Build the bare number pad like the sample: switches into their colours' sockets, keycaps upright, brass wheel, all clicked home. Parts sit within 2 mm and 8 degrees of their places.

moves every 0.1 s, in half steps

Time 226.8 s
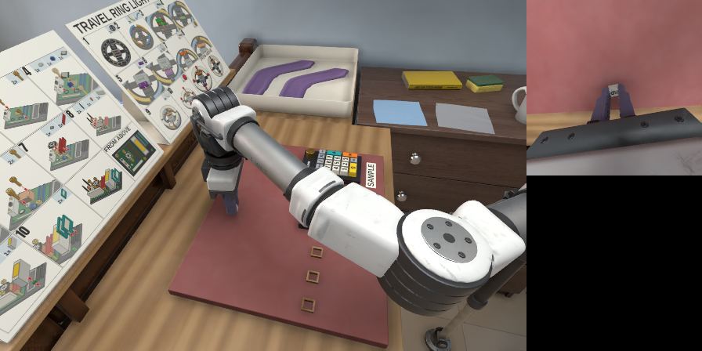C543 R476626359500600500492500400015e540580296

R603468497501420498500
R618476497501414498500
R628482496501412498500
R630486496501412498500
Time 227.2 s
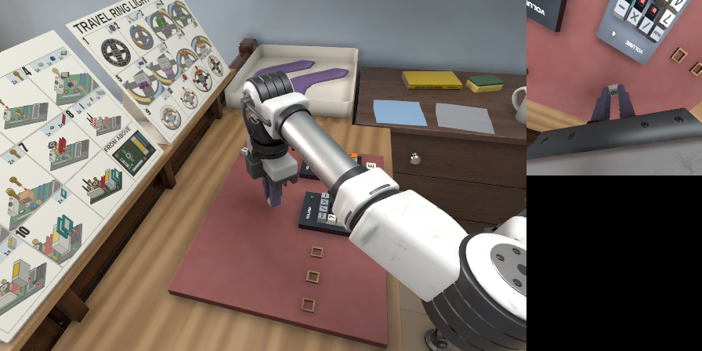C543 R497620358499600500547500412015e549575284

R625492497501412498500
R615498497501412498500
R596504497499422497500
R566510498501442498500
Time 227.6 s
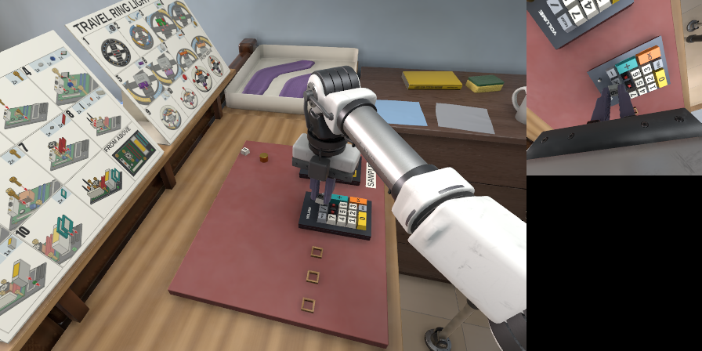C543 R521619357499600500589501455015e558570275

R536510500501464498500
R514508500
hold
hold
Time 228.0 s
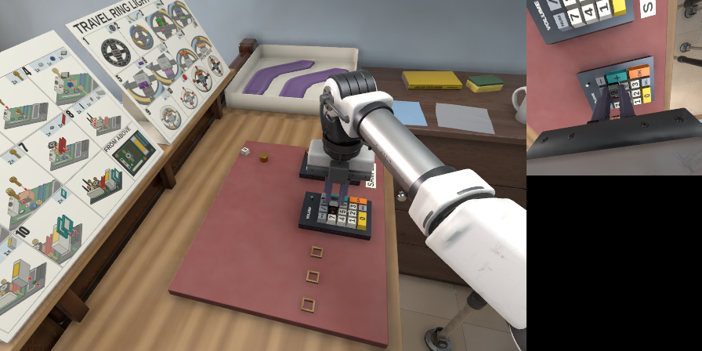C543 R528620357500600500597500476015e560569273

hold
hold
R500504500500502500500
R500508500
R500512500
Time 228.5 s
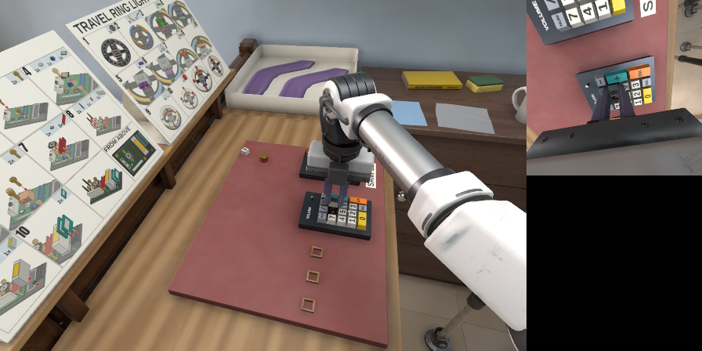C543 R528621357500600500597500475015e560570273

hold
R500504500
hold
hold
R500500500500500500512
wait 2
